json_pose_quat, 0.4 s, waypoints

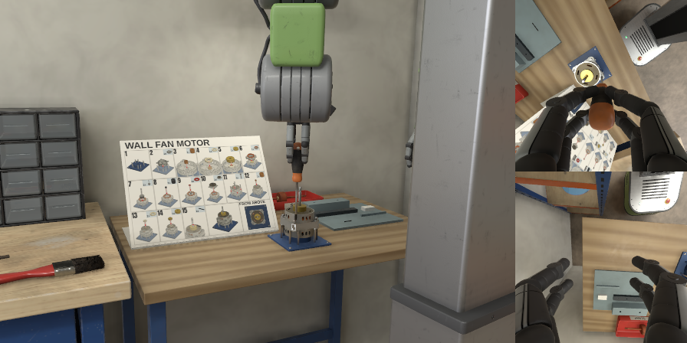R 379 -508 208, 0 1 -100, 5 100 1, 90, tips 18 -53 146, 18 53 147, -18 53 147, -18 -53 147. L 471 -108 239, 0 0 -100, -76 65 0, 7, tips 19 12 145, 18 -11 146, -18 -10 145, -18 12 145. Base. Camera -458 600 423, 83 -52 -19, -53 -85 1
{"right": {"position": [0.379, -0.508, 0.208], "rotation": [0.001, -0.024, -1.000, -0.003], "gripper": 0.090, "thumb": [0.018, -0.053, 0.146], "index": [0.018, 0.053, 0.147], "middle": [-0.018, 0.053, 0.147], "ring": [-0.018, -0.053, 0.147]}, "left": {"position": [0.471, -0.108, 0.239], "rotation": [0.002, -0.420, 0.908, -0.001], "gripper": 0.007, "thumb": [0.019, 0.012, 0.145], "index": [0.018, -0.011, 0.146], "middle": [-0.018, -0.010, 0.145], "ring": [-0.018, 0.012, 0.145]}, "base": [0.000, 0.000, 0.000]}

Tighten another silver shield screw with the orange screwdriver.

{"right": {"position": [0.380, -0.508, 0.208], "gripper": 0.091, "thumb": [0.019, -0.053, 0.146], "middle": [-0.018, 0.054, 0.147], "ring": [-0.018, -0.054, 0.147]}, "left": {"position": [0.470, -0.105, 0.233], "rotation": [-0.002, -0.265, 0.964, 0.000], "gripper": 0.000, "thumb": [0.017, 0.003, 0.141], "index": [0.021, 0.006, 0.138], "middle": [-0.015, 0.007, 0.138], "ring": [-0.015, -0.008, 0.137]}}
